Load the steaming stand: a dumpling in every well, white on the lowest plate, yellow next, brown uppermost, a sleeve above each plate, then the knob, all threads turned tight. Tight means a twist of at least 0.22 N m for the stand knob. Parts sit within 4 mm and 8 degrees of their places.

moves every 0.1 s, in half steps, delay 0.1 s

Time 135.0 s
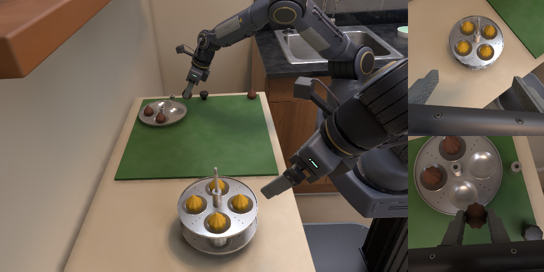C535 R469643526457590507517500599032e549556479 L529596360457582537565500576110e621527375

R461496489
R482496496
hold
hold
R502526501
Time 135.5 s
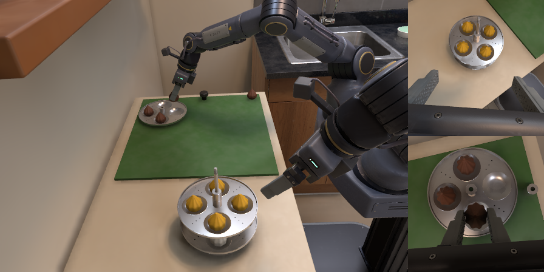C535 R462643524457590506515500599032e547559479 L529596360457582537565500576110e622527375

R503552499
R502558501
R502546501
R504534501
R503522503500500500515
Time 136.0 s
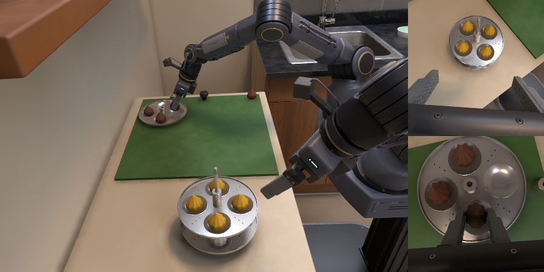C535 R462655523456590506515500599032e543564480 L529596360457582537565500576110e621527375

R502508501
hold
R502498501
hold
hold
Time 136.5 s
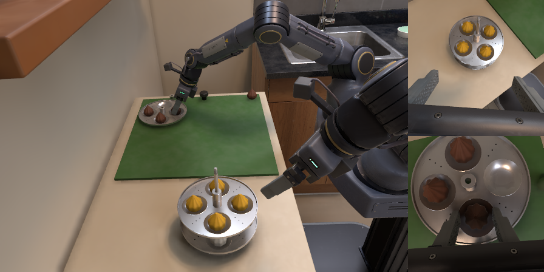C535 R462657523457590506515500599047e543565480 L529596360457582537565500576110e621527375

R502480501
R506458502e515478499
R525436506500502500500e528458497
R549430516500506500503e542446493
R574450524500510500500e546444494
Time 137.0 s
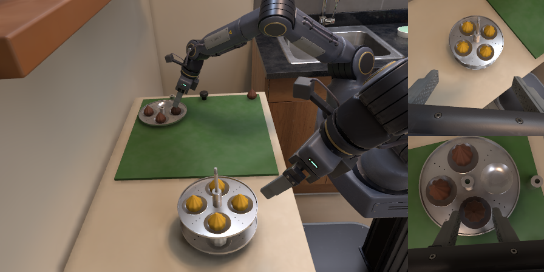C535 R465647524457590507516500599047e546560479 L529596360457582537565500576110e622527375

R595480531500514500500e547448499
R602496536500516500500e546452502
R605502534500518500500e546456509
R603502534500518500500e544458512
R605502534501516498500e545460517
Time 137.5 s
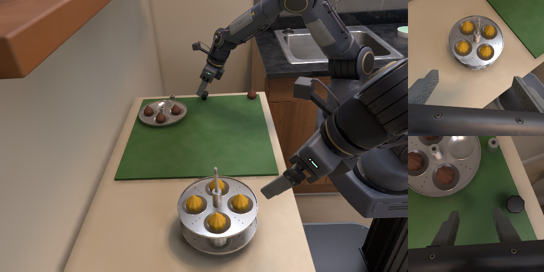C535 R493643533458590514531501595050e562543481 L529596360457582537565500576110e621528375

R606502535501516498500
R606502535500518500500
R606502535500518500500
R606502535501516498500e553464538
R605502534501516498500
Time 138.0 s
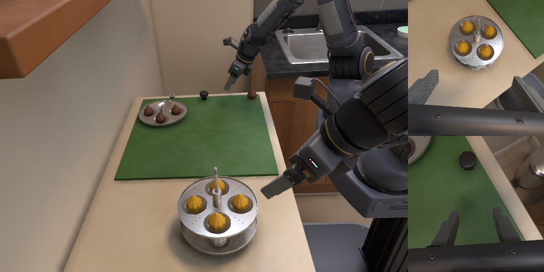C535 R521643543461590520545500589050e576532490 L529596360457582537565500576110e621527374

R597502532500516500500
R575502522500514500500
R550502514
R527502509501504498500
hold
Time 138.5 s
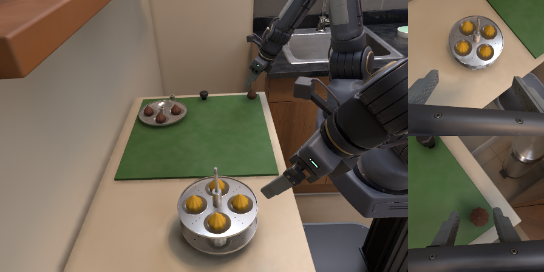C535 R539644548463590524554500584050e587527498 L529596360457582537565500576110e621527374

hold
hold
hold
R502498501
R502506501
R502520501
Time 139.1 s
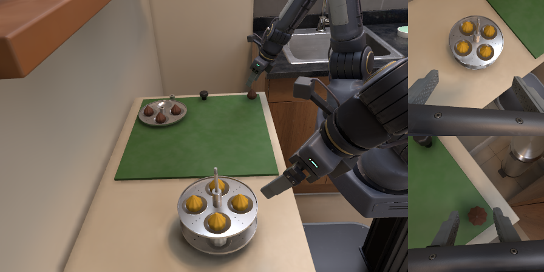C535 R539644548463590524554500584050e586527497 L529596360457582537565500576110e621527374

R504530501
R506534500498500499500
R507532498e525508599
R504528499e523514590
R502522501e511516569
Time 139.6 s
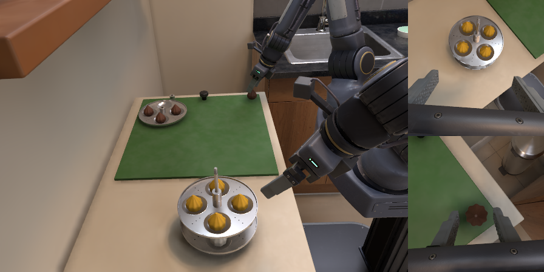C535 R539652548464590523554500584050e590529522 L529596360457582537565500576110e621528374

R502522501500500500492
R501520498
R501518498
R501512498
hold
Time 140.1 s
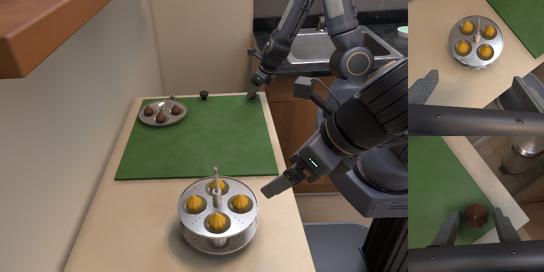C535 R539657548464590524554500584049e589532529 L529596360457582537565500576110e621527374

hold
R503498499499500502489
hold
R502500501
R502490501
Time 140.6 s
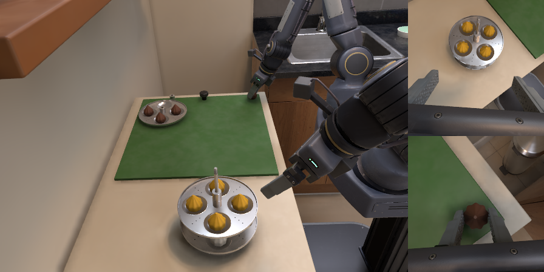C535 R539658548463590524554500584035e589532531 L529596360457582537565500576110e621527374

R502474501
R500466500501500498500
R492466499502500501500
R484468499e519490481
R485472499e537496514
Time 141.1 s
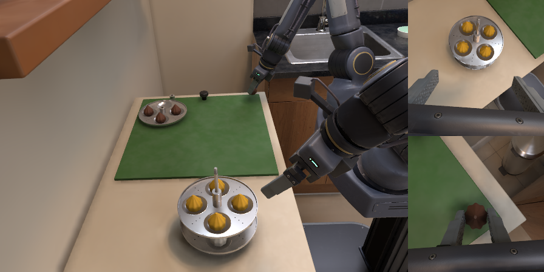C535 R538651548463590524554500584033e593528522 L529596360457582537565500576110e621527374

R490474499498500499500e542500526
R492474498
R482472496500502500500
R449478496500504500500
R412484492500506500500
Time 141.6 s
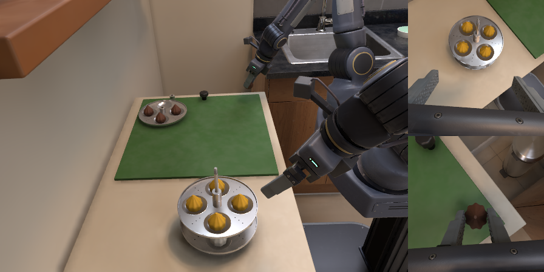C535 R533644547463590524555500583033e598528526 L529596360456582537565500576110e621528374

R396494489500506500500
R391498485500506500500
R394498488500508500500
R394498488499508502500
R392498490499508502500
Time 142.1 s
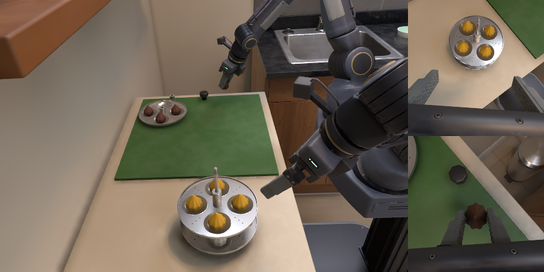C535 R504643544465590527561500580033e576534521 L529596360457582537565500576110e621528374

R394498490500506500500
R394496488500506500500
R396496489501506503500
R396498489501508503500
R394498488501508503500
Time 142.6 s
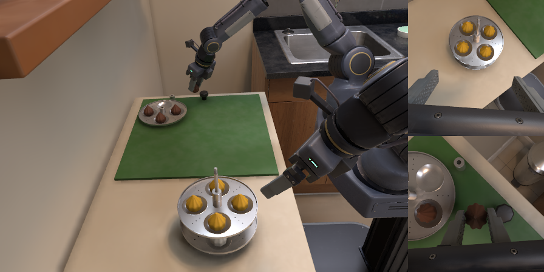C535 R475643541467590529566500575033e556547517 L529596360456582537565500576110e621528375

R398496490499506502500
R404496490499506502500
R428498493
R451496495501502503500
R479494499
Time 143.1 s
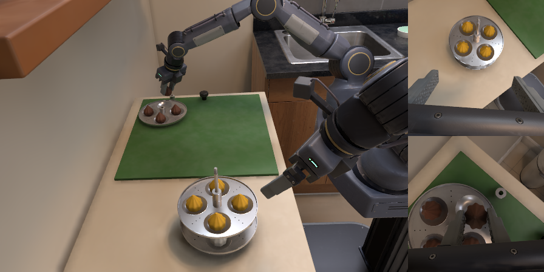C535 R452644538469590530570500572033e543562514 L529596360457582537565500576110e622528375

R494496500
hold
hold
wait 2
R501524503
R501552503
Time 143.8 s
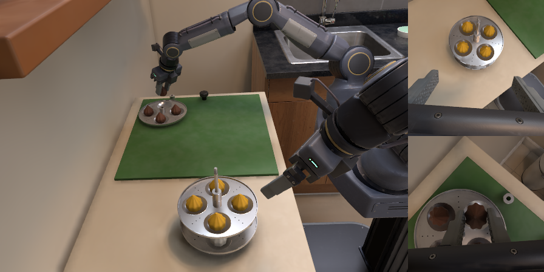C535 R449643538468590531570500571033e541565514 L529596360457582537565500576110e622528375

R501560503
R502546501
R502532501
R502520501500500500515
R502508501
